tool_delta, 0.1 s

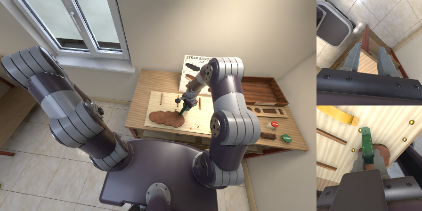R 197 721 410, 1 100 0, 52 -1 -85, 22. L -355 684 295, -1 100 1, -42 -1 91, 38. Base. Camera 849, 0 86 51, 100 0 0

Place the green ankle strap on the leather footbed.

R451479492499500469478 L500500500 B500500500
